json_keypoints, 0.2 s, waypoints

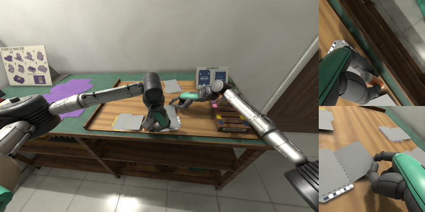R 613 80 779, -17 27 -95, 49 86 15, 0, tips 33 78 94, 28 114 120, 6 40 64, -10 37 58, -22 38 54. L 447 185 817, 0 64 -76, -25 74 63, 12, tips 16 -32 124, 21 -59 127, 4 -58 126, -19 -133 107, -20 -37 55. Base. Head 18 29. Camera 189 29 1204, 69 27 -67, 30 -95 -7
{"right": {"points": [632.6, 48.4, 893.3, 607.6, 71.7, 777.8, 617.4, 88.9, 780.9], "thumb": [33.2, 77.8, 94.5], "index": [27.8, 113.7, 119.7], "middle": [5.6, 39.8, 64.4], "ring": [-9.5, 37.3, 58.2], "little": [-21.7, 37.8, 54.3]}, "left": {"points": [447.7, 107.9, 908.5, 443.2, 197.1, 826.8, 451.0, 173.5, 806.8], "thumb": [15.5, -31.5, 123.9], "index": [21.1, -59.1, 126.9], "middle": [4.0, -57.6, 125.7], "ring": [-19.4, -132.8, 107.3], "little": [-20.4, -37.3, 54.7]}, "base": [0.0, 0.0, 0.000], "head": [0.315, 0.511]}

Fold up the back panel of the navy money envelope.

{"right": {"points": [620.3, 43.5, 908.9, 594.8, 66.5, 793.4, 604.5, 83.7, 796.4], "thumb": [33.1, 78.0, 94.8], "index": [29.3, 109.0, 121.5], "middle": [5.5, 39.9, 64.4], "ring": [-9.7, 37.5, 58.8], "little": [-21.4, 37.9, 54.2]}, "left": {"points": [450.0, 107.0, 901.9, 444.6, 193.9, 818.7, 449.2, 179.4, 805.7], "thumb": [16.5, -42.9, 120.7], "index": [20.6, -50.7, 123.9], "middle": [4.1, -52.9, 123.3], "ring": [-20.4, -138.7, 102.4], "little": [-20.2, -36.7, 55.3]}, "base": [0.0, -0.1, 0.000]}
